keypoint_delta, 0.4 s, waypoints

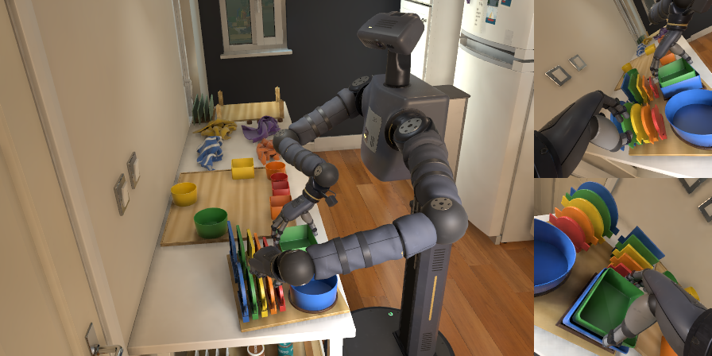R 45 798 1170, 1 100 6, -98 2 -21, 96, tips 16 -15 122, 21 109 122, 5 109 124, -12 108 121, -27 102 104. L -28 723 887, -9 94 33, 50 33 -80, 22, tips 15 -28 124, 24 -65 125, 6 -65 125, -10 -41 66, -21 -39 60. Base. Camera 894, -2 45 89, 100 5 0

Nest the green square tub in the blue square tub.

R500506500495501498504500500t499502501i500498501m500499500r500499500l500501500 L501499501497498504502501496t500500500i500500500m500500500r500500500l500500500 B500500500
